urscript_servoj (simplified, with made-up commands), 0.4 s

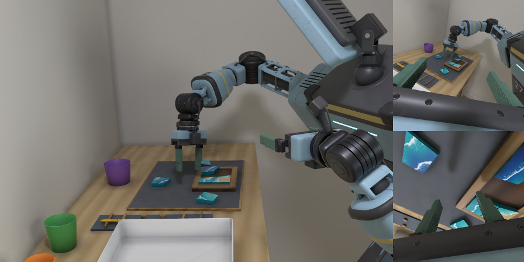R joints -6 111 27 105 -70 62 96, 486 -421 73, 13 18 -97, -95 -25 -17, 63. L joints 71 32 -9 122 -67 71 -27, 432 111 299, 0 -100 -7, -100 0 -2, 110. Torso joints 338. Base. Camera 930 927 567, -32 -91 -25, -94 35 -5
right: servoj([-0.1083, 1.9392, 0.4654, 1.8393, -1.2165, 1.0850, 1.6829])
right: rq_move(109)
left: servoj([1.2377, 0.5663, -0.1510, 2.1223, -1.1665, 1.2336, -0.4747])
left: rq_move(0)
set_torso([0.338])
set_base([0.000, 0.000, 0.0000])

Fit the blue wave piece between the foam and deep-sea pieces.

right: servoj([-0.1762, 1.9785, 0.4818, 1.6886, -1.0912, 1.0283, 1.8235])
